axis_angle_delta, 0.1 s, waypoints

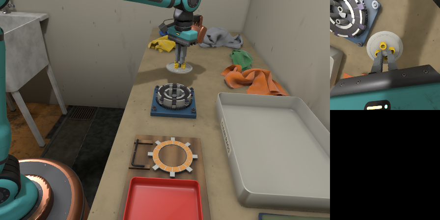R 779 133 116, 0 0 -100, -35 94 0, 14. Camera 421 -573 460, 31 73 -61, 93 -37 4

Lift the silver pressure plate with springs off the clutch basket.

position: 0.0 0.0 -5.0; rotation: 0.78 -0.62 0.01 0.3; gripper: 0.0
